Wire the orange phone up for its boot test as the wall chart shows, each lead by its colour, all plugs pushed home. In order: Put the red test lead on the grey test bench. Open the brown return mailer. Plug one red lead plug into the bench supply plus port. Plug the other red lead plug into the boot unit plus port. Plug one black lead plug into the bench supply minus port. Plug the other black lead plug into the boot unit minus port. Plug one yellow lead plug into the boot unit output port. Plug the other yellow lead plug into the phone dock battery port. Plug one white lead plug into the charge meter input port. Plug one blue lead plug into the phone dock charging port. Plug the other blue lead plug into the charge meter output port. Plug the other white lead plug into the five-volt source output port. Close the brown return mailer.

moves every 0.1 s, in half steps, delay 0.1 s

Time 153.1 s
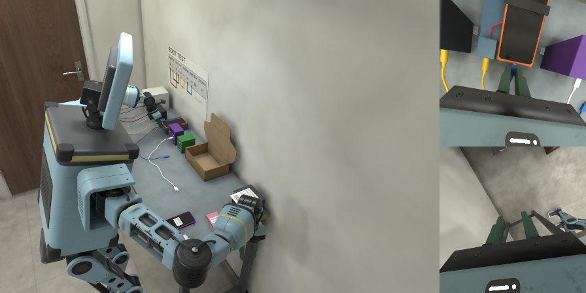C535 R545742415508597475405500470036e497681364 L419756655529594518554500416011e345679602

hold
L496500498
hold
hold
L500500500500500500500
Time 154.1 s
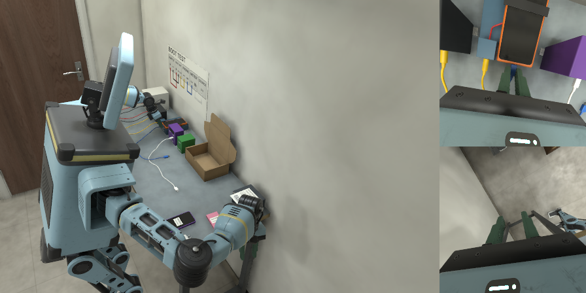C535 R545742415508597475405500469036e497681365 L419756655530593519554499416017e345679602

hold
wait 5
L502500500
hold
hold
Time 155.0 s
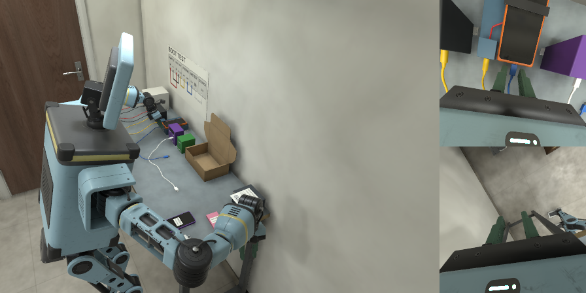C535 R545742415508597475405500469036e497681365 L419756655530593519554499416024e345679602

L500500500
hold
L500494496502500500503
L497470480
L496448460
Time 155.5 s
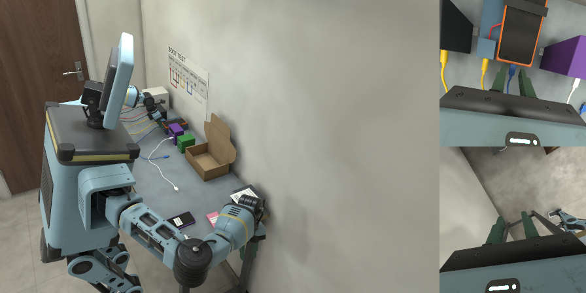C535 R545742415508597475405500469036e497681365 L419755654530593520554500416027e344679602

L510456432500504500500
L525478411500506502500
L532494402498506502500
L532498402498506500500
